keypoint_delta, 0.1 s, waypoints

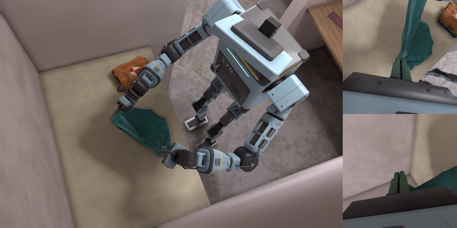R -142 1425 515, -64 30 -71, 21 95 21, 3. L 108 1422 343, -47 84 28, 52 0 85, 3. Base. Camera 1670, 10 93 36, 99 -11 0

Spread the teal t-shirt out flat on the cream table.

R508500525510495489512503492 L513500519503500505498500498 B522496512
